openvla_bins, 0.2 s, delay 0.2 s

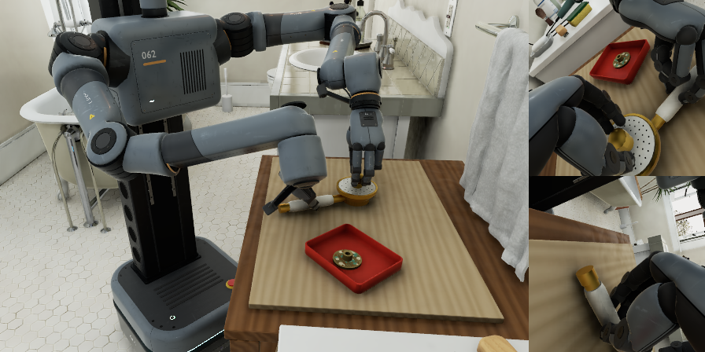R 94 48 878, 46 59 67, -41 -53 75, 15, tips 17 26 123, 25 59 125, 6 55 124, -14 43 56. L 197 -4 885, 1 88 47, -1 -47 88, 32, tips 17 -22 123, 26 -71 125, 6 -71 124, -13 -40 66. Camera 490, -1 -88 -47

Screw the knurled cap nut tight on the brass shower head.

128 128 128 128 128 128 1 128 128 128 128 128 128 128 128 128 128 128 128 129 128 127 127 59 92 87 128 128 128 128 128 128 128 128 128 128 128 128
